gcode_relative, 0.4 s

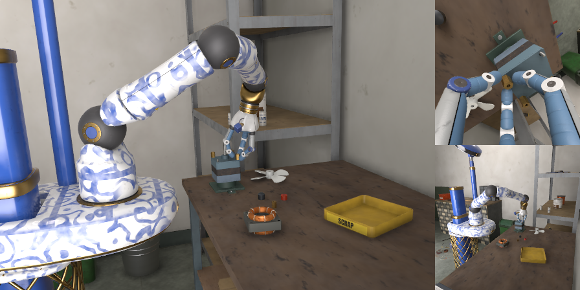R 459 214 119, -20 19 -96, -44 86 27, 20, tips 0 -18 146, 14 8 145, -17 9 147. Base. Camera 117 -959 420, 22 95 -21, 97 -24 -5

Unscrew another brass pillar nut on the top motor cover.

G91 G1 X0.7 Y0.3 Z-0.6 A-12.6 B4.7 C-48.5 S20.9
M100 (index) 1.4 1.0 0.6
M100 (middle) 1.4 1.1 0.1
